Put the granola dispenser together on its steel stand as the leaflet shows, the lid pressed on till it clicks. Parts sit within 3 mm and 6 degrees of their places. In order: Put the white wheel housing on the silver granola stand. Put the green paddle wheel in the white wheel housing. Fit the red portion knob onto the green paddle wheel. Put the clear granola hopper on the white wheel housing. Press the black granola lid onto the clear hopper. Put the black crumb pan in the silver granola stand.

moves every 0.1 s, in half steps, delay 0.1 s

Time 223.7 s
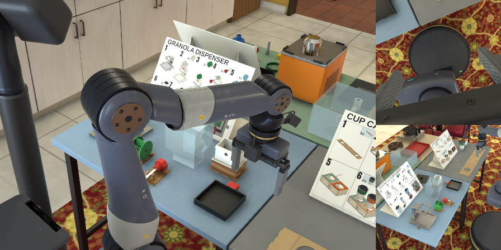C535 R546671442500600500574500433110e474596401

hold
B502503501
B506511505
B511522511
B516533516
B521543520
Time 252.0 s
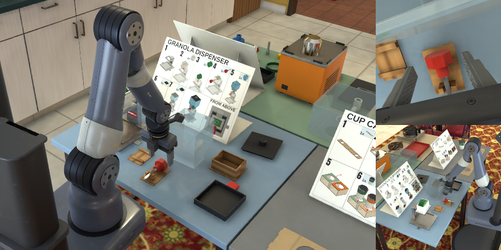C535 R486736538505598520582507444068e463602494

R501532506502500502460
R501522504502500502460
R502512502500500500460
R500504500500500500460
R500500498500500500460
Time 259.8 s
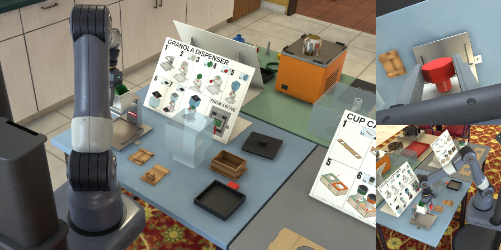C535 R434705576489599487421500561043e444606510

R504498501
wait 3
R500498498
R499496496
R499498496
R499500496
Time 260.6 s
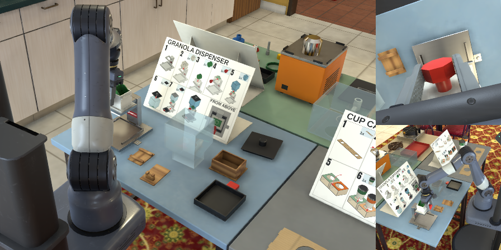C535 R435705577489599487421500561043e444607511

hold
R502500498500500500522
hold
hold
hold
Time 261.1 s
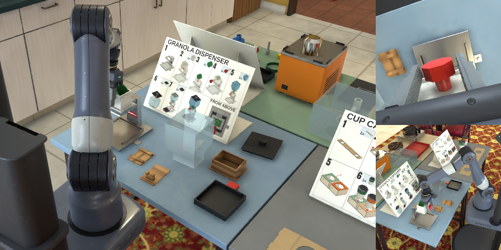C535 R434705577489599487421500561056e444607511

hold
hold
R502490498
R502480498
R505464497502504500500
R513452493502508500500
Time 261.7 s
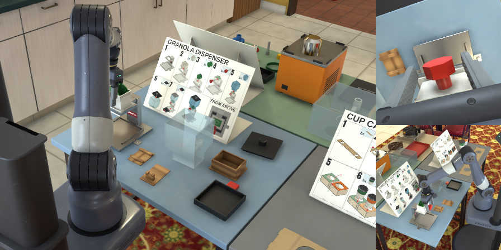C535 R435703577489599486421500561065e444606510

R527442484502516498500
R544444476502526498469
R559452469502536498500
R570462465504542497500
R572474462503546495500
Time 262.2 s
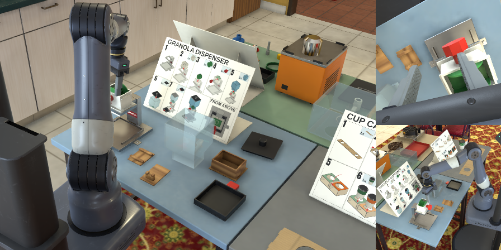C535 R443690572489599490434500575051e447602499

R570484463503546495500
R568494463501546494500
R568500463501546494500
R568506465501546494500
R570508463501546494500
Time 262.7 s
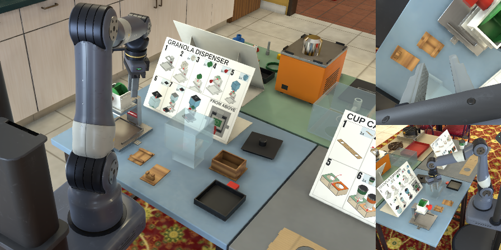C535 R462686562491600497472500596034e450598487

R570514463501546494500
R570518463501546494500
R570520463499546494500
R572524462499546494500
R571528461499544494500
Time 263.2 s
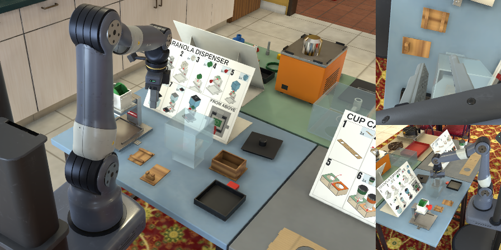C535 R481690553495600501516500599034e452597482

R571530461497544495500
R562530466497538495500
R553526470499532496500
R534518479499522496500
R520510488500512498500
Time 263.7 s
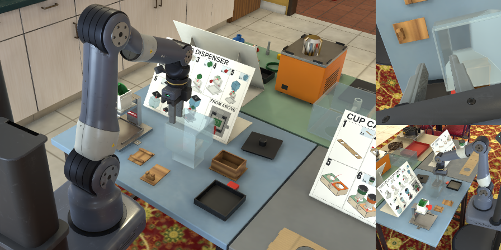C535 R499698544499600500551500586034e457598483

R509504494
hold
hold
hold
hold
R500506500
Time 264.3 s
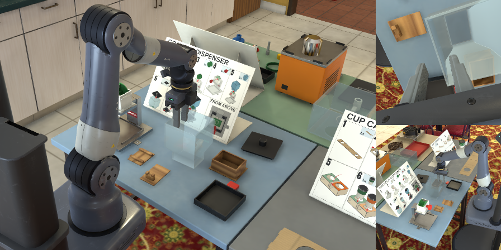C535 R501700542500600500555500583034e458598484

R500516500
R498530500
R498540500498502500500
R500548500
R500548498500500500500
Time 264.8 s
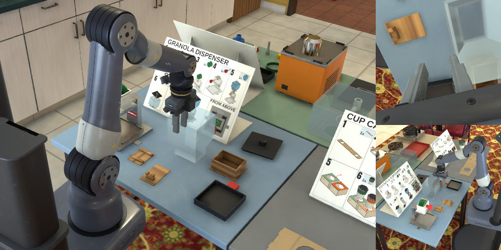C535 R501707542500600499556501583034e460599487

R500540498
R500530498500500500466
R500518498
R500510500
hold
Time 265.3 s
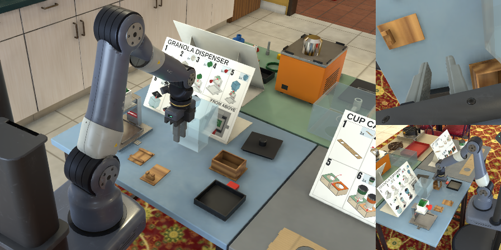C535 R501716542500600499556501583020e464601492

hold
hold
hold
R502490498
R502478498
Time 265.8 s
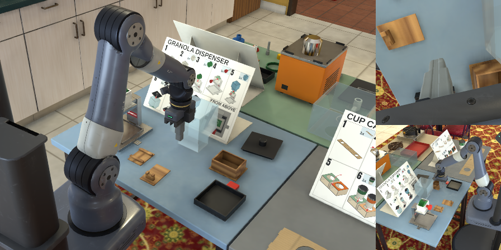C535 R501716542500600499556501583000e464601492

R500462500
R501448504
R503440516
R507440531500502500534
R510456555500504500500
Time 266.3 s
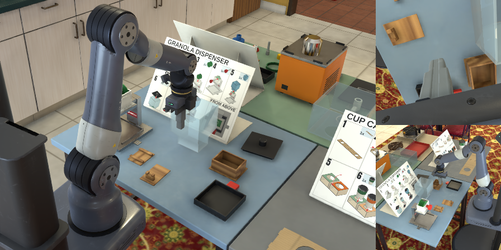C535 R502704545500600499556500583000e460599488

R512474575500504500500
R513492581
R513504573500502500500
R511508551
R506504529502502500500
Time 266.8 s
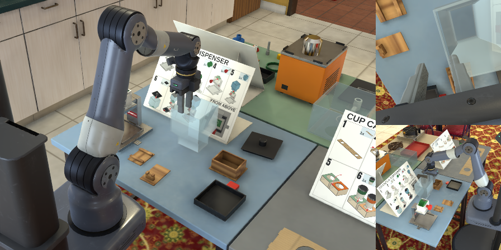C535 R505699563500600499558501581034e465603498

R502500512
R500500502
hold
hold
R500504498
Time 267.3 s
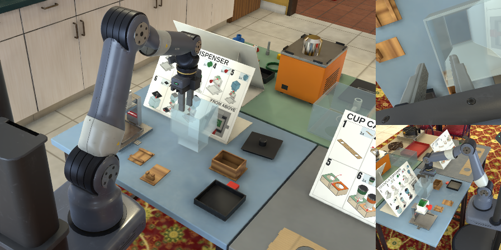C535 R505700566500600499559500581034e466605501

R500514498
R499528496
R499542496
R499548496
R500546498502498502500
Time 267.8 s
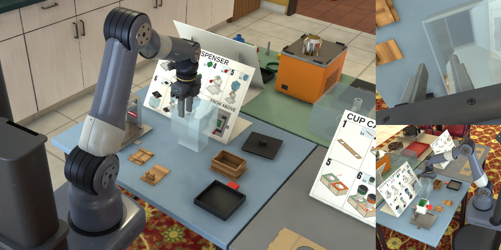C535 R505707566500600499559500581034e467606503

R500538498
R500530498500500500466
R498518498
R498510498
hold
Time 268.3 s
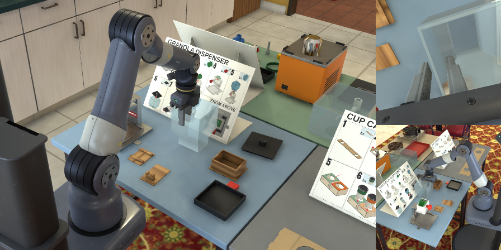C535 R505716566500600500558500581019e469608507

hold
hold
hold
R500488498
R496474499
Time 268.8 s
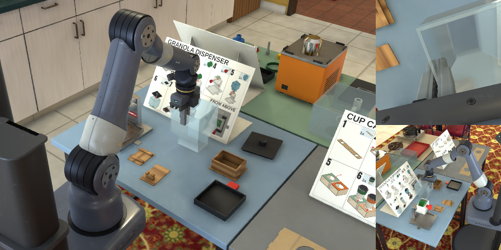C535 R505716566500600500558500581003e470609507

R484450503
R472428504
R458408507
R447402509
R439400511502502500500
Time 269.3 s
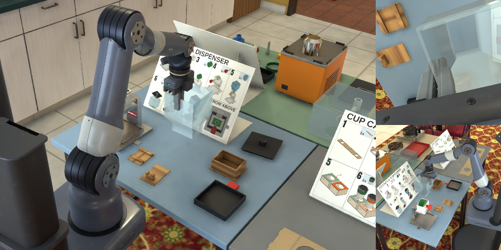C535 R497699567500600500558500581003e464604501

R435402512
R431404510
R431410510
R429414513
R427420513500502500500
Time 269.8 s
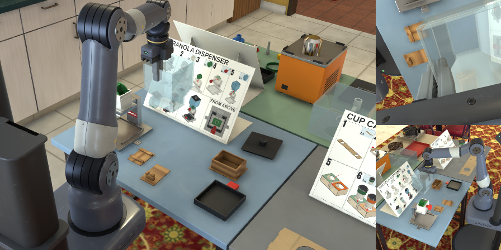C535 R479674570500600500559500581003e454600492

R421424512
R417430513
R411440515
R409454515
R409470515502502502500
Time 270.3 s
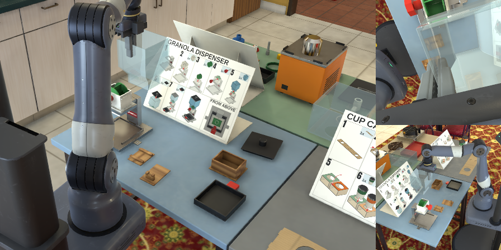C535 R457656574500600499560500580003e448599490

R417488513
R427506511
R440518508500500500500
R460518506
R478512503
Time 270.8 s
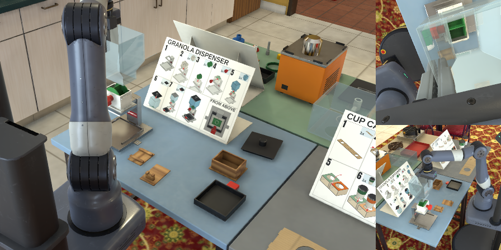C535 R437656577500600499561501580003e444600493

R492504500
hold
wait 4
R504498497
hold
hold
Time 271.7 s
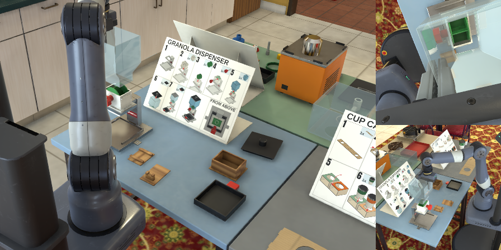C535 R435657578500600499561501580003e443600494

hold
R502498498
R501502496
R501506494502502498500
R499510494
R499514494
R501518496502500500500
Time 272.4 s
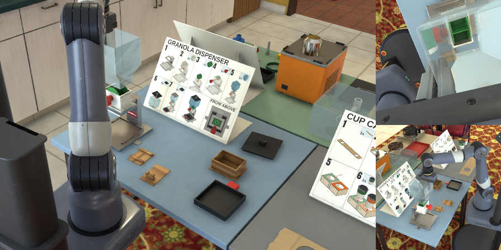C535 R435659577501600500561500579003e443600493

R501522496
R502522498
R502520498
R502518500
R502516498
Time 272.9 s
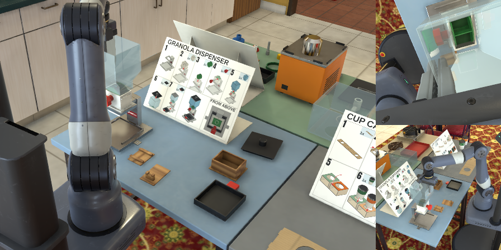C535 R435665577501600500561500579003e443599493

R502512498
R502508498
R502506498
hold
hold
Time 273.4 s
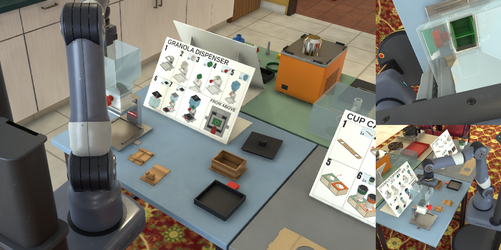C535 R435669577500600500561499579003e443600493

R502500498500500500522
hold
R502498498
hold
hold
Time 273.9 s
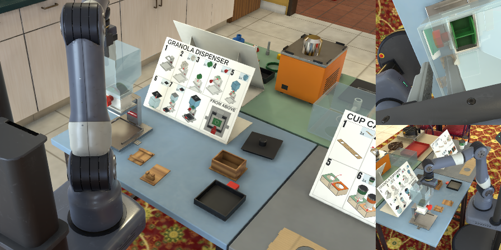C535 R435669577500600500561500579025e443600493

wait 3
R502490498
R502478500
R504460499
R508448498500502500500
R526440497500506500500
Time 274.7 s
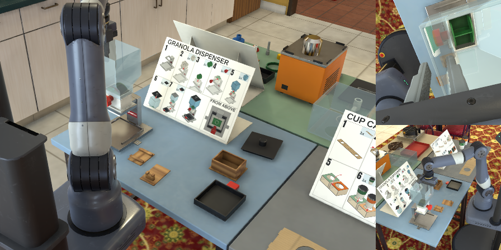C535 R435665577501600500561499579025e443599493

R551440498500512502500
R579452498503520504500
R601472495505524503529
R613494495505528503500
R613514495505530503500
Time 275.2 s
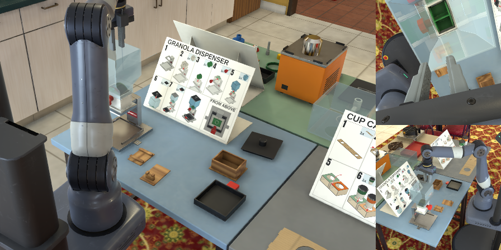C535 R451651576499600502572499570025e447599491

R613534495505532503500
R609546495505530503500
R605556496504530501500
R604562497504530501500
R597566496504528501500
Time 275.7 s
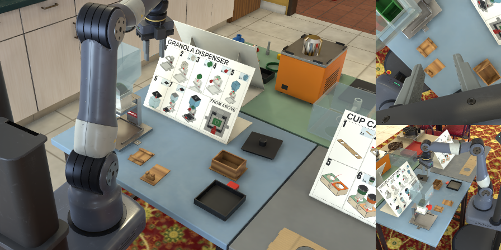C535 R481661575496600507588500547048e454600492

R597570496506528501500
R591568497506526501500
R589570496504526501500
R589572496506526499500
R587572498506526499500
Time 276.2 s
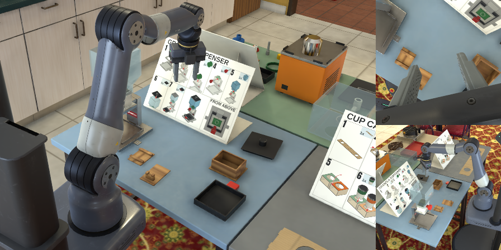C535 R506680575497599512597500523054e465603498

R587574496506526499500
R587574498506526499500
R589574496506526499500
R591572497506526499500
R593574497506526499500
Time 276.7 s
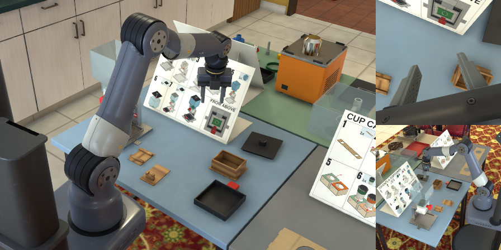C535 R531700574501598518600500498054e479611505

R595574496506526499500
R599572496506528499500
R602566497505528497500
R600556498505526497500
R591544497505522497500
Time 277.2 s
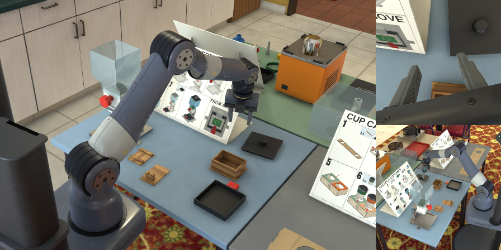C535 R557719574506598521596500473054e496625511

R581532497504520497500
R567520498504516497500
R545510499504512497500
R528504498
R512500499
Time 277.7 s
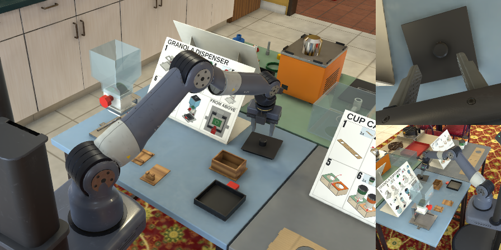C535 R577728573511597523590500457054e508639513

hold
R498498498500502500500
hold
hold
hold
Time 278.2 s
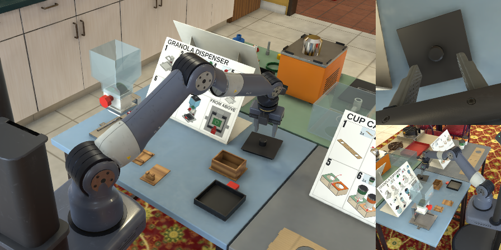C535 R578728573511597523590500456054e509640513

hold
R498498498
R496498501
hold
R498498498
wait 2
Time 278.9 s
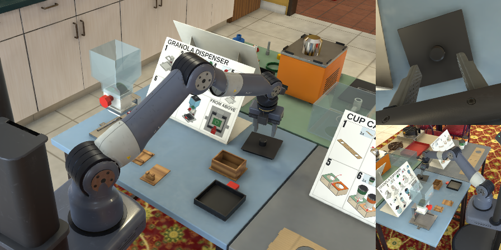C535 R578728573511597523590500456054e508640513

R498506502
R497518507
R498536511
R500548510
R502548510
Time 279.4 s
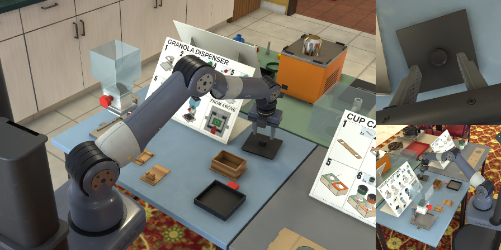C535 R578734575511597523590500456054e509642514

R504540507502500500460
R503526504500500500460
R500514500500500498460
R498504500500500498461
hold
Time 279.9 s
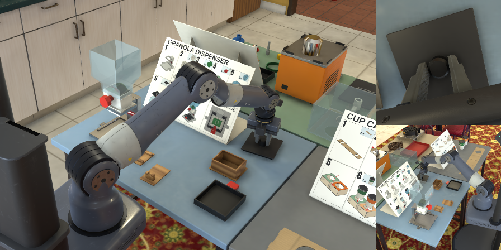C535 R579742577512597523590499456028e511649517

hold
R500498498
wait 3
R499488496
R498474492
R494450483
R490430473500502500500
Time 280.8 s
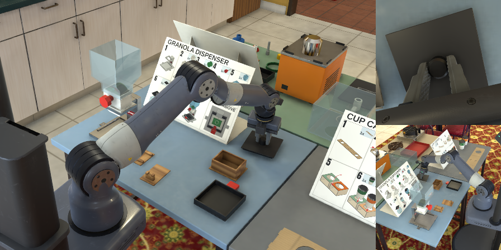C535 R579740576512597523590499456027e511647516

R482412465
R469402458500502502500
R455402458500504502500
R446404464
R437410470500502500500
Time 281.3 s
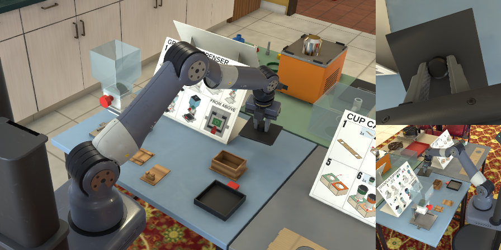C535 R572717567512596523589500454027e502628507

R430412476500502500500
R420412480500504500500
R415418485
R412422488498502500500
R406422491498504502500
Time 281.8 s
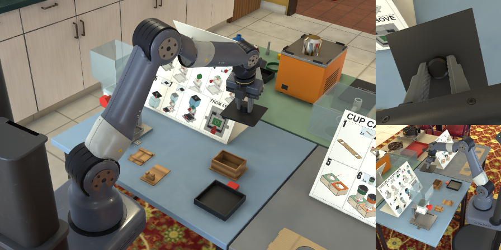C535 R553694561513596523588499452027e483610497

R403426494
R403432496500502500500
R403436498500502500500
R402438500500504500500
R400440502
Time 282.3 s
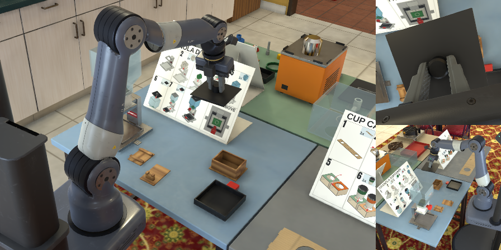C535 R527675559514596522586499449027e463599486

R399442505500504502500
R397444507
R393446508500502502500
R389448509500504500500
R391450508
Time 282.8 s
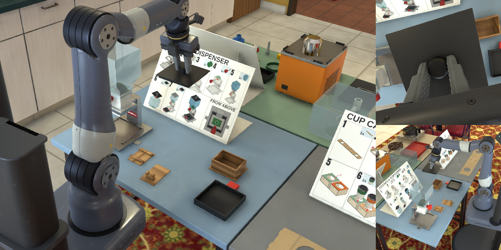C535 R499660561515596522584500446027e450596475

R394454510500502502500
R392458512500504502500
R393464514
R389466515500504502500
R393476514500504502500
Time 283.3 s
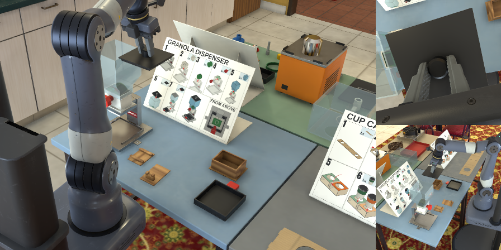C535 R470648563516596521582499443027e445596468

R395484516500504502500
R411498513500504502500
R429510511500504500500
R455516507
R476514503
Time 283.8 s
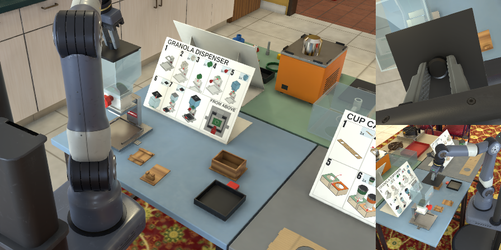C535 R445646567517596521580499440027e445596471

R492508500500500502500
hold
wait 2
R502498500
hold
R504498499
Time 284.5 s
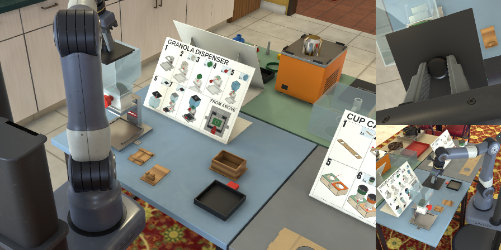C535 R441648567516596521580499440027e444596472

R506498499
hold
hold
hold
R503502514498500500500
R504504530496500499500
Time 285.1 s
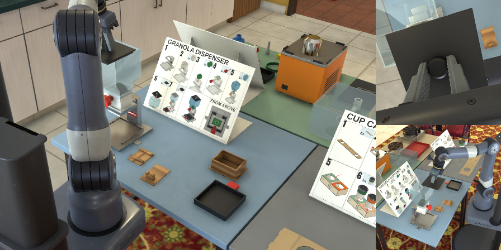C535 R442648567516597521580499440027e445596472

R507508545494502499500
R509508551494502499500
R508508556494500499500
R507508554494500499500
R507508545494500499500
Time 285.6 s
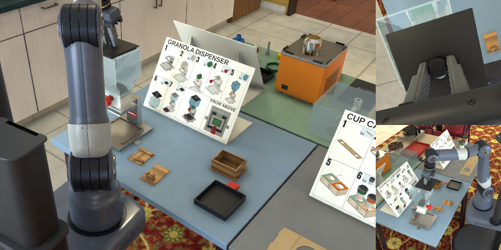C535 R444650581517597514579495439027e443598487

R506510538
R503512524498500500500
R502512510
R501506506
R500502508
